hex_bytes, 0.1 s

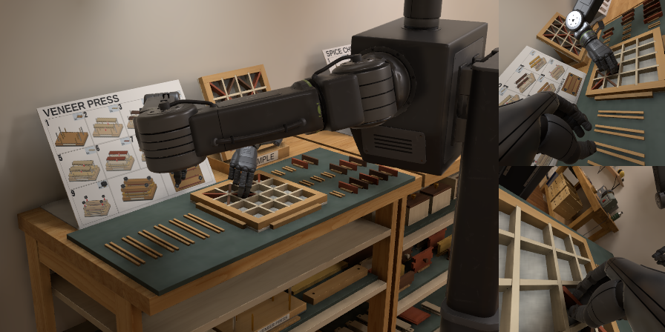R -13 666 1593, -18 98 -13, -2 -13 -99, 7, tips 12 30 105, 18 49 105, 4 50 104, -8 33 56, -18 33 51. L -151 541 1381, 0 100 0, -2 0 -100, 13, tips 13 -27 105, 20 -52 106, 5 -52 105, -8 -34 56, -18 -33 50. Base. Camera 705, 0 35 94, 100 0 0

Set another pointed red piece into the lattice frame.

80E8037A28057FE81CD89800800800800800800800800800800800800800800800800800800800800800D74800800800800800800800800800800800800800800800800800800
